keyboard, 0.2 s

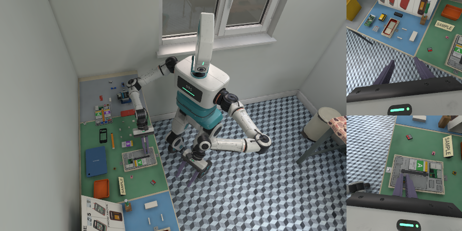R -115 1267 732, 14 85 -51, -96 0 -27, 9. L 111 1140 488, -33 87 -38, -75 0 66, 70. Base. Camera 2122, 4 77 63, 100 -5 0

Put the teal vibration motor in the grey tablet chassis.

R> z15
